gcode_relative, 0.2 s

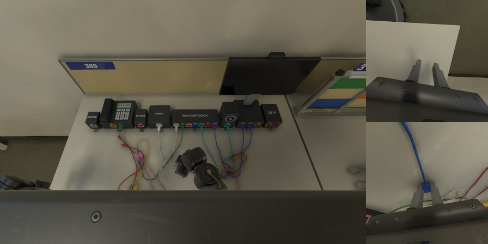R 339 11 14, 12 25 -96, -90 44 0, 19. L 194 530 76, 0 0 -100, 17 99 0, 30. Base. Head 0 60. Camera 117 0 829, 50 0 -87, 0 -100 0

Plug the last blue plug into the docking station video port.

T1 G91 G1 X-0.1 Y0.3 Z14.0 A0.0 B0.0 C-0.5 S0.0
